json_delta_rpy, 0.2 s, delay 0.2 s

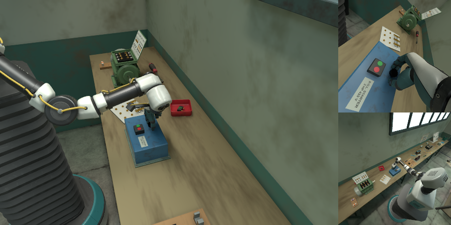R 479 -399 93, 0 -1 -100, 33 95 0, 31, tips 15 24 124, 24 70 126, 6 70 125, -10 40 66, -22 39 59. Base. Camera 79 -1080 747, 47 65 -60, 80 -59 -1

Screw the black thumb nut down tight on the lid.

{"arm": {"position": {"x": 0.3, "y": 0.3, "z": 0.1}, "rotation": {"roll": 0.3, "pitch": 0.5, "yaw": 9.3}}}
